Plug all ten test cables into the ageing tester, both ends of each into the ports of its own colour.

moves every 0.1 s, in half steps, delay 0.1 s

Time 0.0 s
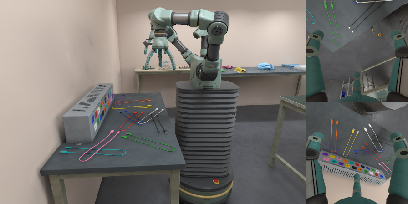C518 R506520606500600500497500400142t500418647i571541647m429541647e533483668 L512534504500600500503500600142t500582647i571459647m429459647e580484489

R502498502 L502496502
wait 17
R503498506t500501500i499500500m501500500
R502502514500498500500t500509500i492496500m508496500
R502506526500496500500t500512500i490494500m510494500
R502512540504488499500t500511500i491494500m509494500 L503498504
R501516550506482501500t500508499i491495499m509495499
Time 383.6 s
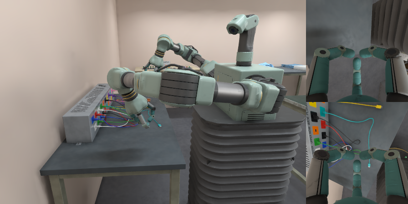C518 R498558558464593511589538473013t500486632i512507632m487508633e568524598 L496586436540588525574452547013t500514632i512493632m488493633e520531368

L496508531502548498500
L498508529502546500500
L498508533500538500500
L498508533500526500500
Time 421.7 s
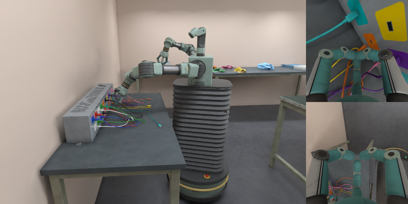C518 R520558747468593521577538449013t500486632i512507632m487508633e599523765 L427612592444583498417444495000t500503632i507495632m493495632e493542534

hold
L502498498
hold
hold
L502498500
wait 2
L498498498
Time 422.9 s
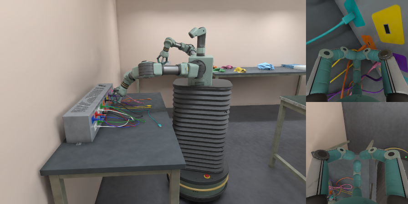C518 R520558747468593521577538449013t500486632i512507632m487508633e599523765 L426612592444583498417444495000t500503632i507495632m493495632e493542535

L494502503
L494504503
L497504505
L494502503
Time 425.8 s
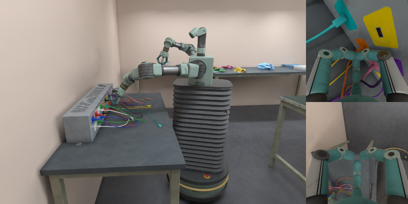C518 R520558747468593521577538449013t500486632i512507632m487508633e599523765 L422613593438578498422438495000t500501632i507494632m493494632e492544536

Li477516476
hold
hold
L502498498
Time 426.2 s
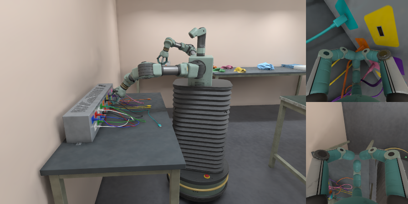C518 R520558747468592521577538449013t500486632i512507632m487508633e599524765 L422613593437578498422437495000t500501632i507494632m493494633e492544536

L506500497t500491490i483512484m518512483
L510500499t500504497i496504495m504504494
L512500498t500514500i507498500m494498499
L514498498t500515501i508496501m492496500
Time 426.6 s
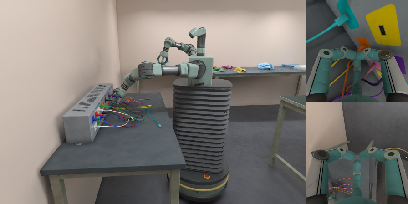C518 R520558747468593521577538449013t500486632i512507632m487508633e599524765 L423613593437578498422437495000t500507631i507496630m492496631e492544536

L518496500t500511502i509494503m491494502
L518488500t500504501i505497502m495497502
L518480500i501499501m499499501
L520466499
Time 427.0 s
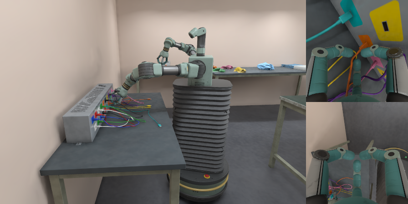C518 R520558747468592521577538449013t500486632i512507632m487508633e599524765 L426612593437578498423437495020t500517633i515491633m484491633e493543535

L523454495
L532442481
L535436463
L532454439
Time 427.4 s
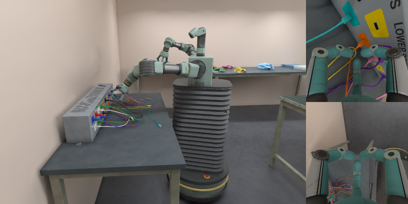C518 R520558747468593521577538449013t500486632i512507632m487508633e599524765 L430605592437578498423437495018t500517633i515491633m485491633e494539532

L519482421498498500500
L501514423
L486532439
L481538462e503520492
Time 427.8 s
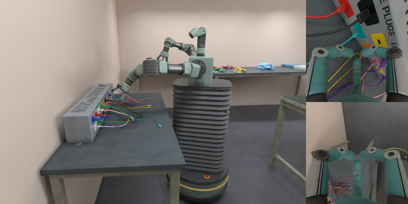C518 R520558747468592521577538449013t500486632i512507632m487508633e599524765 L432602580437578497423437495018t500517633i515491633m485491633e500537522

L481534476
L488518489
L495508495500500500500
L502500498
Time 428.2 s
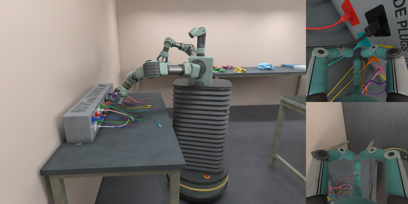C518 R520558747468593521577538449013t500486632i512507632m487508633e599523765 L429608576437578496423437495018t500517633i515491633m485491633e501541520

hold
hold
L496508499
L490520499
L486528498
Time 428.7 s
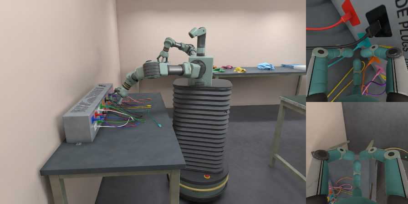C518 R520558747468592521577538449013t500486632i512507632m487508633e599523765 L428609576437578496422437495018t500517633i515491633m485491633e501541520

L486524498
L488516498
L488506500t500496500i496502500m504502500
L492500499t500495500i495503500m505503500
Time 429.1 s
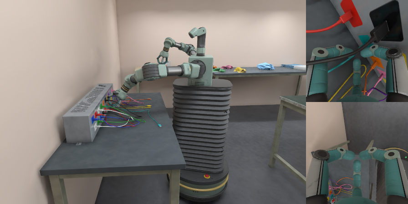C518 R520558747468593521577538449013t500486632i512507632m487508633e599523765 L426613576437578496422437495018t500517633i515491633m485491633e500544522

L494496499t500495500
Lt500495500i495503500m505503500
L498496498t500496500i495503500m505503500
Lt500496500i495503500m505503500
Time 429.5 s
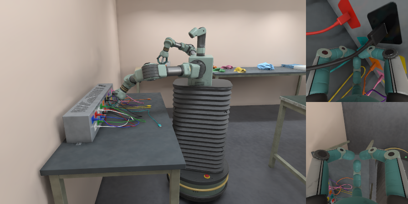C518 R520558747468593521577538449013t500486632i512507632m487508633e599523765 L424613576437578496422437495005t500511633i509495633m491495633e499544522

L498496498t500495500i495503499m505503499
Lt500495500i495503499m505503499
L498498498t500494500i494503499m506503499
L490496499t500494499i494504498
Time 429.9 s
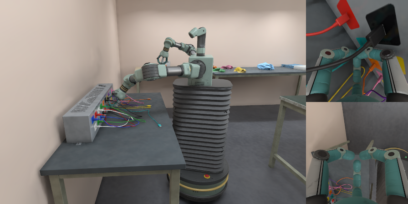C518 R520558747468593521577538449013t500486632i512507632m487508633e599523765 L424613576437578496422437495000t500507634i506496635m493496635e499544523

L481496497t500497498i497502497m503502497
L475494495t500492494i489507491m511507491
L471496496t500486488i481513482m519513482
L469494494t500481483i474518472m526517472
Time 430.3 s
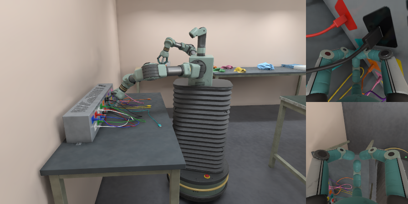C518 R521558747468592521577538449013t500486632i512507632m487508633e599523765 L422612576438578496422438495000t500504633i506493635m494494635e498544524

L467494493t500481482i473519469m527519469
L467496494m527519470
L469500494i473519470
L477502495
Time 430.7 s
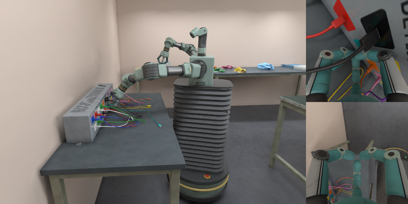C518 R521558747468592521577538449013t500486632i512507632m487508633e599523765 L422612576438578496422438495000t500502633i506493634m494493634e498544524

L487500496
L497502496
L504502497
L504502497
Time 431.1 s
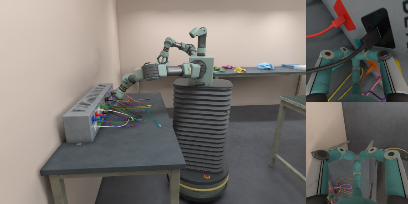C518 R520558747468593521577538449013t500486632i512507632m487508633e599523765 L422612576438578496422438495000t500502633i506494634m494494634e498544524

hold
hold
hold
hold
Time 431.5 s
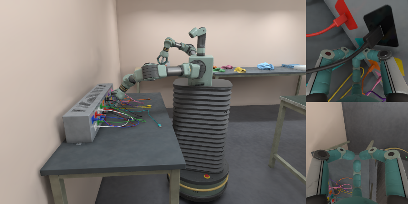C518 R520558747468592521577538449013t500486632i512507632m487508633e599523765 L423613576438578496422437495000t500503633i506495634m494495634e499544523

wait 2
L502498498
L504500497t500486486i478514477m522514477
L508500499t500500494i492506490m508506490
L510500499t500511498i506498497m494498497
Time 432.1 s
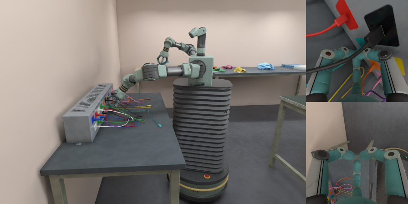C518 R520558747468593521577538449013t500486632i512507632m487508633e599523765 L423613576437578496422437495000t500504633i506495634m494495634e499545523

L514498500t500512500i509495499m491495499
L518496500i510493500m490493500
L518486500i506496501m494496501
L518480500t500502500m498499501
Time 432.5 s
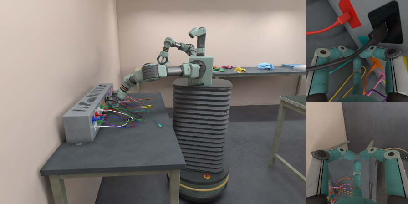C518 R520558747468593521577538449013t500486632i512507632m487508633e599523765 L425613576437578496422437495014t500515632i513493632m487493632e499545522

L518470501e504476497
L521464503e505474495
L521462505
L521466505
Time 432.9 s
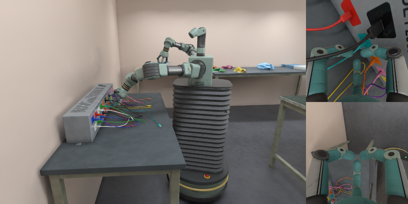C518 R520558747468593521577538449013t500486632i512507632m487508633e599523765 L428608576437578496423437495019t500517632i515491632m485491633e501540521

L515478504
L508488501
hold
hold
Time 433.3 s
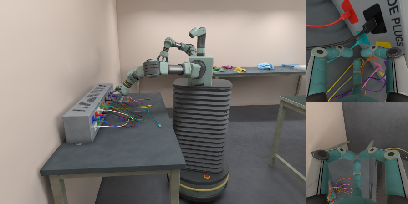C518 R520558747468593521577538449013t500486632i512507632m487508633e599523765 L430605577437578496422437495019t500517632i515491632m485492633e501539520

hold
L502484500500508500500t500499500m501500499
L502470500500518500500t500494497i493504496m507504495
L502462498500530498500t500497500i498502500m502501500
L505464495500540498500t500495497i494504496m507504496
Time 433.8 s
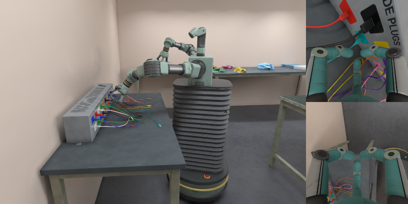C518 R520558747468593521577538449013t500486632i512507632m487508633e599523765 L430602577437578500422437500013t500514631i513492631m488493631e503538518

L508466497500546498500t500490494i487507491m513508491
L512468498500548498500t500501502i501499502m499499502
L518470501500548498500t500504503m495497504
L525472505500548498500t500506504
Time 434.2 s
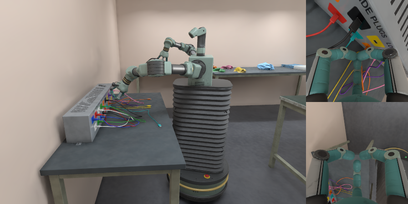C518 R520558747468592521577538449013t500486632i512507632m487508633e599523765 L431598577440579514423438518000t500509629i508496628m493497628e507537513

L533478507500548498500
L538484509500548498500e525494476
L540488511500548498500
L542492510500548498500
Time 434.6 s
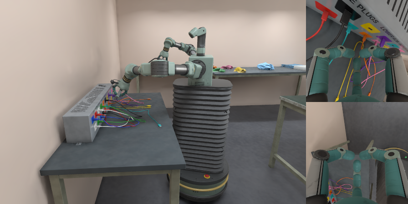C518 R520558747468593521577538449013t500486632i512507632m487508633e599524765 L437594579448580531432440542013t500514633i512493632m488493632e513537507

L542496510500548498500
L542500510498548498500
L540504511498548498500
L540504511498548498500
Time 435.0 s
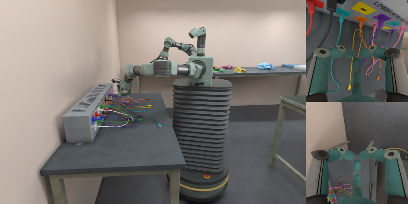C518 R520558747468593521577538449013t500486632i512507632m487508633e599524765 L443593581458580543444440557013t500515633i512493633m488493632e516537504

L540504511498548498500
L540504513498548498500
L540506513498548498500
L540506513498548500500
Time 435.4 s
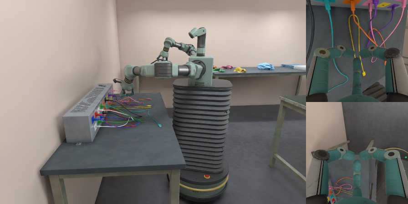C518 R520558747468592521577538449013t500486632i512507632m487508633e599524765 L450595583473581551462442572013t500515633i512493633m488493632e516539503

L540504513498548500500
L540504513498548500500
L540506513498548498500
L540506513498550500500
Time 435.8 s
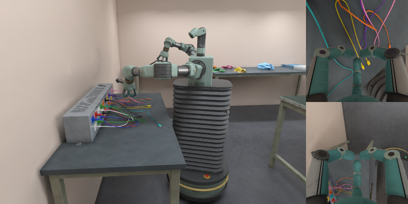C518 R520558747468593521577538449013t500486632i512507632m487508633e599524765 L458596586490582556486443581013t500515633i512493633m488493632e515540505

L540504513498550500500e480494519
L540504513498548500500
L540504513498548500500
L540506513498548500500
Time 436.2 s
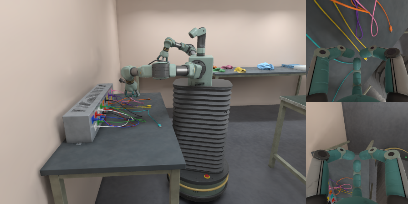C518 R520558747468592521577538449013t500486632i512507632m487508633e599523765 L464597588505583556507444583013t500515633i513493633m488493632e513539507

L540506515496548501500
L540506515496548501500
L540506515498548500500
L540508513498548502500
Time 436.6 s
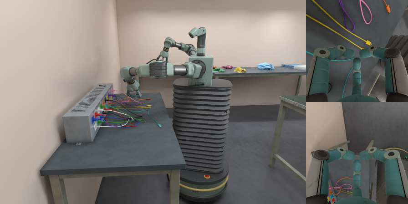C518 R520558747468593521577538449013t500486632i512507632m487508633e599523765 L472599590521584550533446577013t500515633i512493633m488493632e508539511

L540510513498548502500
L538512513498548502500
L536514513498548500500
L534516513498546500500e471490540
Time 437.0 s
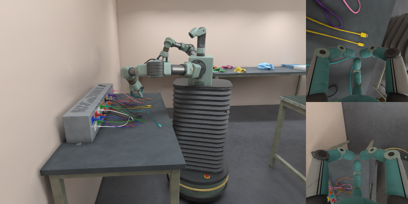C518 R520558747468593521577538449013t500486632i512507632m487508633e599523765 L479601592534585541554447565013t500515633i512493633m488493632e504538516

L532518512498546502500e471494540
L530520510498548502500e472494542
L525520509498548502500
L521524509498548502500
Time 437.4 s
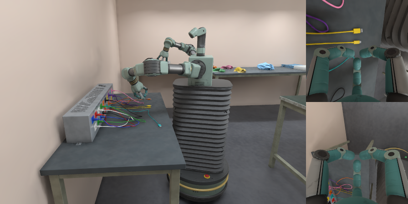C518 R520558747468592521577538449013t500486632i512507632m487508633e599523765 L485604594543585529571448548013t500515633i513493633m488493632e500537523

L515524508498548502500
L513524506498548502500
L508524503501548504500
L506524501501546504500
